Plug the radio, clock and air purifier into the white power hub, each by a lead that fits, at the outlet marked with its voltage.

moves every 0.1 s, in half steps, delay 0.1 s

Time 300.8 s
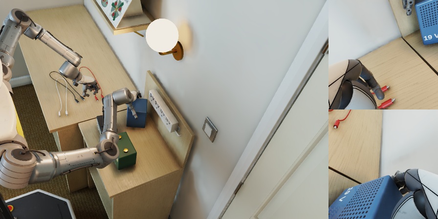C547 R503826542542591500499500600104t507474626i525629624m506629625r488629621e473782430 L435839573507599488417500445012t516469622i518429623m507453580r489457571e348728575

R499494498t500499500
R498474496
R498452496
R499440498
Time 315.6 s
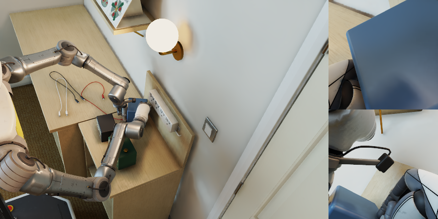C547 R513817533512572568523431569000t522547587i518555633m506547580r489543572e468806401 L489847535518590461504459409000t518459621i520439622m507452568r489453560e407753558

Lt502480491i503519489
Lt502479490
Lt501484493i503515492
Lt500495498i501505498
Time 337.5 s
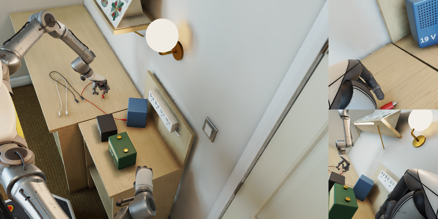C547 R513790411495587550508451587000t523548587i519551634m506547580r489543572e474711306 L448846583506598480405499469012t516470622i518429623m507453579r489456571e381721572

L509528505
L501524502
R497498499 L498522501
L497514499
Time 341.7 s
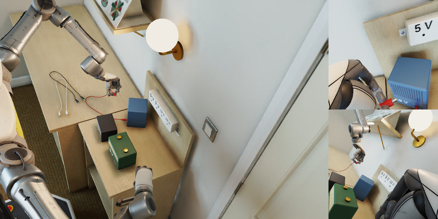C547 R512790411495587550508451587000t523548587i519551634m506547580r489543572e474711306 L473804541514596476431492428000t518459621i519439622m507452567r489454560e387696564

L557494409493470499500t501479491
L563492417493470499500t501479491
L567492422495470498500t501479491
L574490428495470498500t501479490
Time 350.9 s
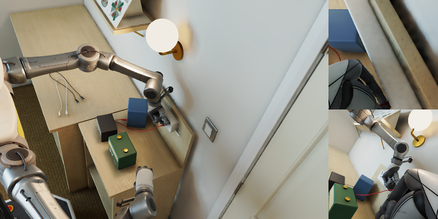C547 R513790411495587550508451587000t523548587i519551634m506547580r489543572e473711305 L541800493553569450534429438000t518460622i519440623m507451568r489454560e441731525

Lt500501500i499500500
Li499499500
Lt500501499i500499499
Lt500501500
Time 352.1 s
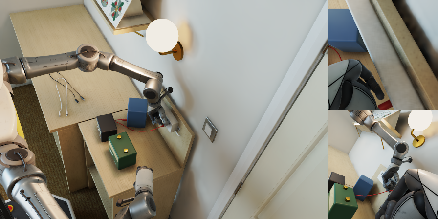C547 R513790411495587550508451587000t523548587i519551634m506547580r489543572e473711305 L541800493553569450534429438012t516469622i518429624m507453579r489457570e441731525

L501498502r500500501
hold
hold
L496498502
L491494504
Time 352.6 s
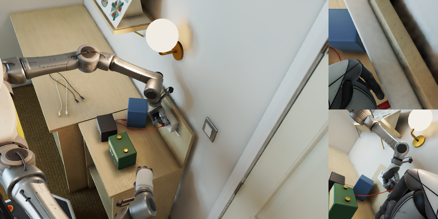C547 R513790411495587550508451587000t523548587i519551634m506547580r489543572e473711305 L541800493552569450534429438012t516469622i518429624m507453580r489457571e442731525

L476480504
L461466506502500499500
L452460505506504500500
L453462502511510500500
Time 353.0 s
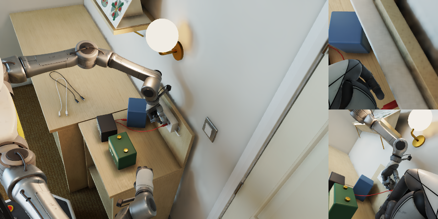C547 R513790411495587550508451587000t523548587i519551634m506547580r489543572e473711305 L537797493553569451534430438012t516469622i518429624m507453580r489457571e439728529

L465472495520516500500
L476482489527520502500
L482490484531522502500
L487492484531522502500
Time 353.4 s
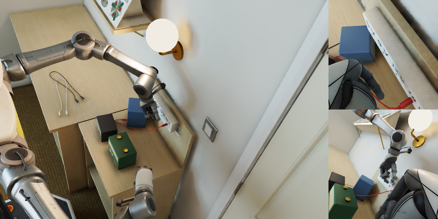C547 R513790411495587550508451587000t523548587i519551634m506547580r489543572e473711305 L530792493548575455527439426012t516469622i518429624m507453580r489457571e437719532

L487492486530520500500
L486492487530520500500
L487494484530522500500
L487494484530522500500
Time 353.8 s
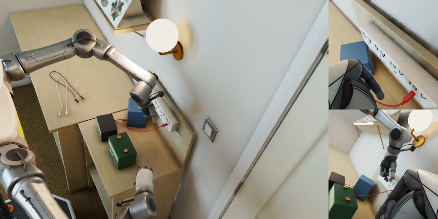C547 R513790411495587550508451587000t523548587i519551634m506547580r489543572e473711305 L527791490542585467514458410012t516469622i518429624m507453580r489457571e439712526

L487494486529520501500
L489496489524516501500
L493496494514508498500
hold
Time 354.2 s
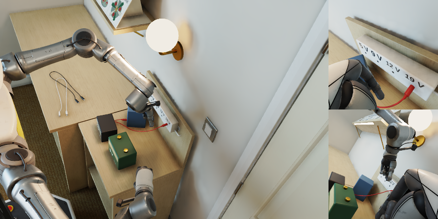C547 R513790410495587550508451587000t523548587i519551634m506547580r489543572e473711305 L525790487537590479500477403012t516469622i518429624m507453580r489457571e441707520

L496498502500500500500
hold
L491498504
L472498510501504502500
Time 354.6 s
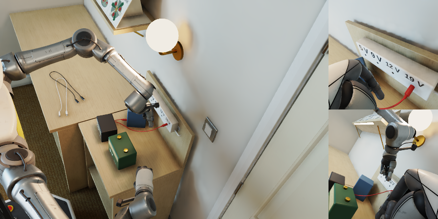C547 R513790411495587550508451587000t523548587i519551634m506547580r489543572e474711306 L525790487537591480499479402012t516469622i518429624m507453580r489457571e442707519

L448500520502508504500e480482530
L425500529500510504500e467474546
L413500535500510504500
L407502537500512506500
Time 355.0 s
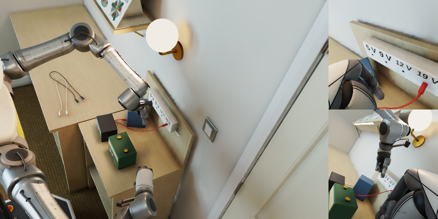C547 R513790411495586550508451587000t523548587i519551634m506547580r489543572e474711306 L515791491535591479495480402012t516469622i518429624m507453580r489457571e437702526

L405502538500512506500
L404502536499512509500
L404502536499512509500
L403502539501512508500
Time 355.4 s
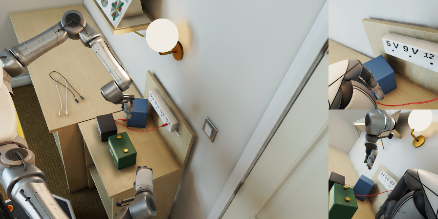C547 R513790411495587550508451587000t523548587i519551634m506547580r489543572e474711306 L495791498530593477487480403012t516469622i518429624m507453580r489457571e425697539

L403502539500514506500
L403502539500514506500
L405504538501512508500e435486542
L409504536501512508500e437486535
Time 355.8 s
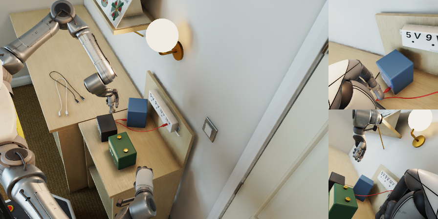C547 R513790411495586550508451587000t523548587i519551634m506547580r489543572e474711306 L475792506524594474478480405012t516469622i518429624m507453580r489457571e411694550

L419502530500510506500
L438500522500508504500
L457500516500506504500
L478500509
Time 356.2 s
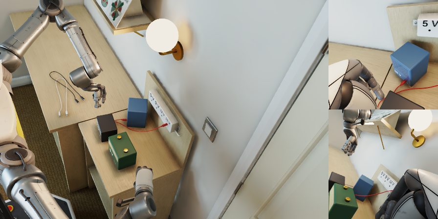C547 R513790411495587550508451587000t523548587i519551634m506547580r489543572e474711306 L458793512518595473472479406012t516469622i518429624m507453580r489457571e398691557

hold
hold
hold
B500498500
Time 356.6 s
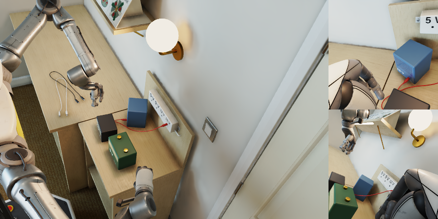C547 R513790411495587550508451587000t523548587i519551634m506547580r489543572e474711306 L455793514516595473471478407012t516469622i518429624m507453580r489457571e396691559

B499490502
B497477506
B495464510
B494453513
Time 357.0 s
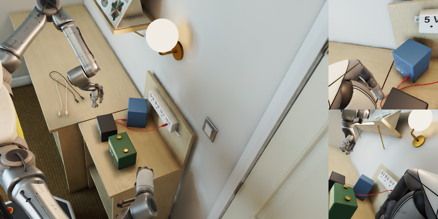C547 R514790409495587549507451587000t523548587i519551634m506547580r489543572e476711302 L456793511517595473472478407012t516469622i518429624m507453580r489457571e396691554

B493446515
B493443516
B493445515
B494451514
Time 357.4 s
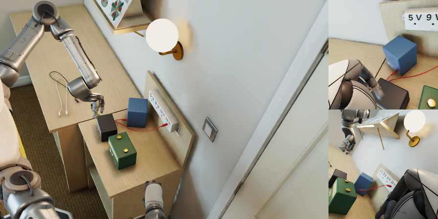C547 R523790393492586550504451587000t523548587i519551634m506547580r489543572e489711286 L460793492518595474476479405012t516469622i518429624m507453580r489457571e399691535

B495460511
B496471508
B497485504
hold
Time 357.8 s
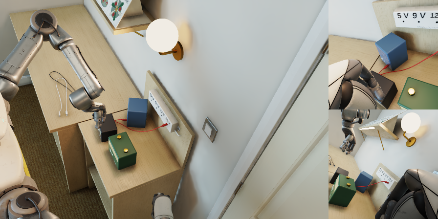C547 R530791381490586549501450587000t523548587i519551634m506547580r489543572e500711274 L464793479518595475479479405012t516469622i518429624m507453580r489457571e400691519

hold
hold
hold
hold
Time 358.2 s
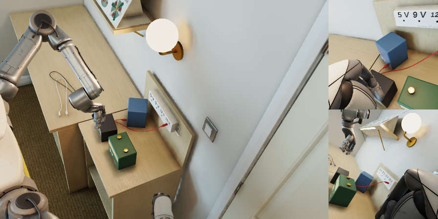C547 R529790382491587549500451587000t523548587i519551634m506547580r489543572e500711273 L463793479519595474479478405012t516469622i518429624m507453580r489457571e400691518

L498498496
hold
hold
hold
